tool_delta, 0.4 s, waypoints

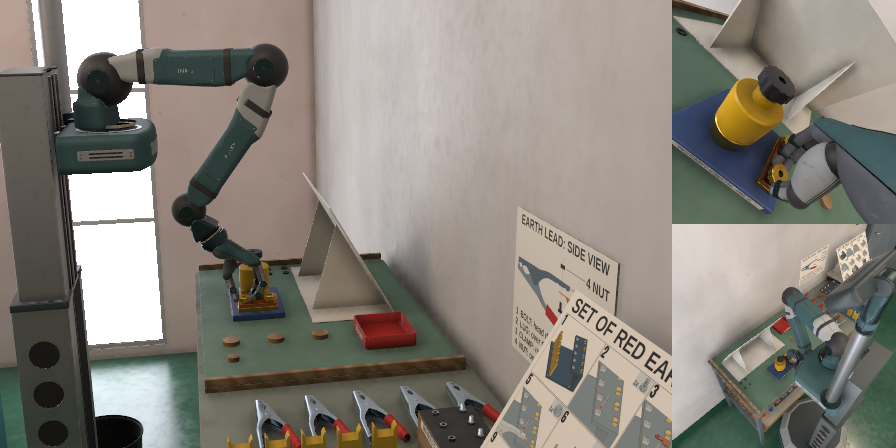R -219 622 1756, 1 100 -7, 99 0 11, 18, tips 9 29 124, 23 61 125, 7 63 125. Base. Camera 685, 0 25 97, 100 1 0

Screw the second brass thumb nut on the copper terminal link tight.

R498500500496532549483t513540481i497480491m499481491 B500500500
